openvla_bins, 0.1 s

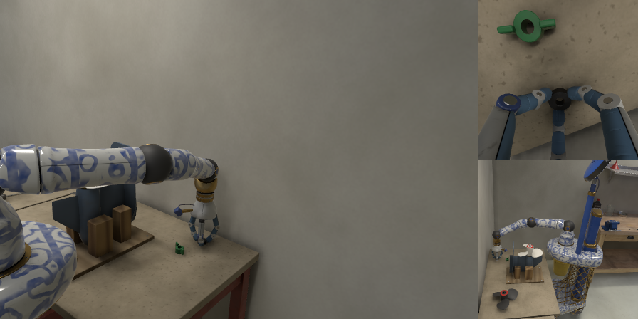R -127 273 1210, -9 96 28, 6 -28 96, 26, tips 0 -19 147, 19 12 146, -19 12 146. Base. Camera 635, 9 -95 -29

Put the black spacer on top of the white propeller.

128 123 126 128 128 128 21 128 128 128 128 128 128 128 128 128 128 128 128
